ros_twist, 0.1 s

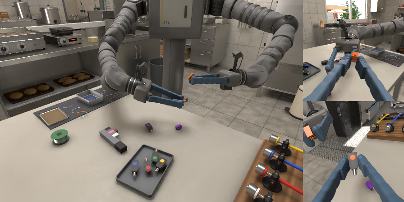R 655 44 103, 1 96 -28, 100 -2 -3, 18. L 581 94 162, 25 -97 0, -95 -25 -17, 10. Camera 1241 33 415, -87 -13 -47, -15 99 -1

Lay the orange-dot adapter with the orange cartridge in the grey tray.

right_twist: {linear: {x: -0.082, y: -0.066, z: 0.074}, angular: {x: 0.62, y: -0.29, z: 0.61}}
right_gripper: {position: 0.000}
left_twist: {linear: {x: 0.041, y: -0.037, z: -0.016}, angular: {x: 0.00, y: 0.00, z: 0.00}}
left_gripper: {position: 0.000}
